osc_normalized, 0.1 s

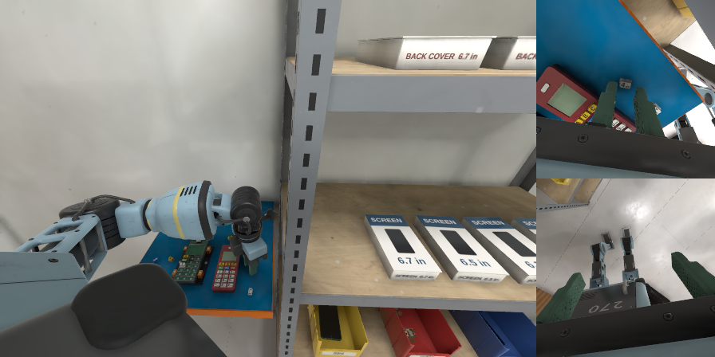R 264 -141 357, 0 0 -100, 0 -100 0, 110. L 417 335 30, -1 -1 -100, -36 -93 1, 23. Base. Head 39 32. Camera 152 56 547, 66 54 -52, 63 -78 0

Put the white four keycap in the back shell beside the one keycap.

[0.000, 0.000, 0.000, 0.000, 0.000, 0.000, -1.00, 0.001, -0.001, -0.026, 0.000, 0.000, 0.000, 0.59, 0.000, 0.000, 0.000, 0.000, 0.000]
